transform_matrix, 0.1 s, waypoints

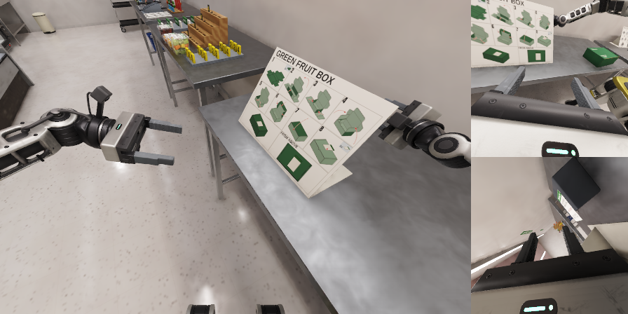R 583 -432 167, 98 9 -20, -22 42 -88, 50. L 418 141 193, 3 -97 -25, -100 -3 0, 92. Base. Head 0 48. Camera 118 0 480, 67 0 -74, 0 -100 0
right matrix: -0.007 -0.216 0.976 0.583 -0.904 0.418 0.086 -0.432 -0.427 -0.882 -0.198 0.167; gripper: 0.050
left matrix: 0.012 -0.999 0.030 0.418 -0.246 -0.032 -0.969 0.141 0.969 0.004 -0.246 0.193; gripper: 0.092
base: 0.000 0.000 0.000
head: -0.001 0.839

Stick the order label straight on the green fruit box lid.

right matrix: 0.002 -0.211 0.978 0.600 -0.906 0.414 0.091 -0.421 -0.424 -0.885 -0.190 0.133
left matrix: 0.009 -1.000 0.028 0.418 -0.244 -0.029 -0.969 0.142 0.970 0.002 -0.244 0.193
base: 0.001 0.000 0.000
head: -0.001 0.834
